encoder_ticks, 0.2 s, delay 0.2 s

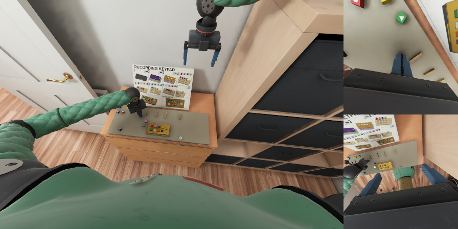R joints 127 30 -126 120 113 -64 74, 637 -61 461, 0 0 -100, 0 -100 0, 110. L joints 33 54 -61 114 53 -84 87, 603 283 42, 1 0 -100, 56 -83 0, 4. Torso joints 838. Camera 133 9 804, 54 5 -84, 10 -100 0
3496,2392,620,3409,3329,1325,2890,110,2427,2661,1351,3341,2657,1097,3039,4,838

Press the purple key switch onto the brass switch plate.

3497,2392,620,3410,3329,1325,2890,110,2434,2666,1356,3360,2666,1080,3040,0,838
